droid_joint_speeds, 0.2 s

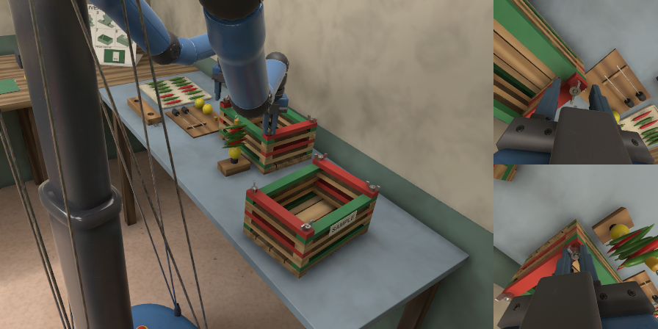R joints -26 31 61 0 -92 158, 563 20 168, 0 0 -100, -74 67 0, 16. L joints 7 35 54 0 -89 -165, 634 280 169, 0 0 -100, -37 93 0, 50. Torso joints 845. Base. Camera -461 -700 843, 66 52 -55, 65 -76 7

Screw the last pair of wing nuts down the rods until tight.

[-0.01, 0.01, -0.01, 0.00, 0.01, 0.33, 0.47, 0.00, -0.01, 0.02, 0.00, -0.01, 0.00, 0.47, 0.000, 0.000, 0.000, 0.00]
